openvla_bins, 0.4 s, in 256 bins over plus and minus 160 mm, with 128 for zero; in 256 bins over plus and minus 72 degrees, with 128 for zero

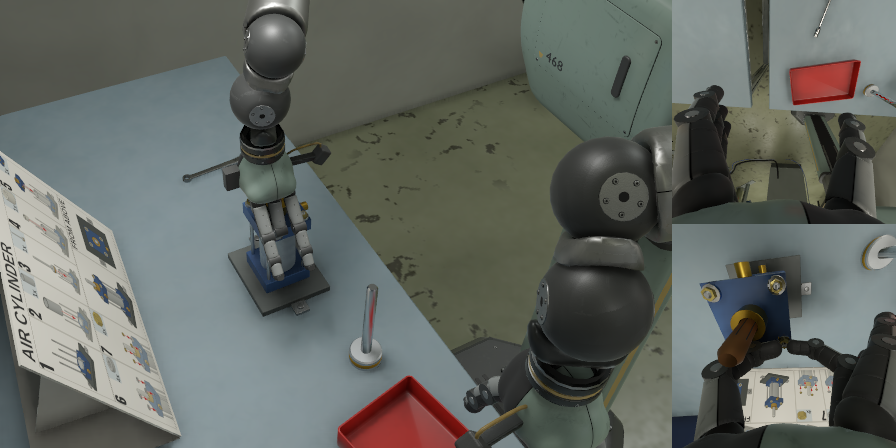R -102 4 1160, -3 69 72, 45 65 -61, 4, tips 0 -11 129, 23 98 134, 0 11 131, -23 96 135. L 170 217 710, -3 69 72, -47 -65 60, 126, tips 0 76 145, 23 -74 147, 0 -74 147, -23 -74 147. Base. Camera 996, 4 -69 -72

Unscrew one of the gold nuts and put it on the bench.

128 128 128 130 73 70 0 128 128 128 128 121 132 128 128 129 128 124 131 128 128 128 128 128 128 255 128 128 128 128 128 128 128 128 128 128 128 128 128 128 128
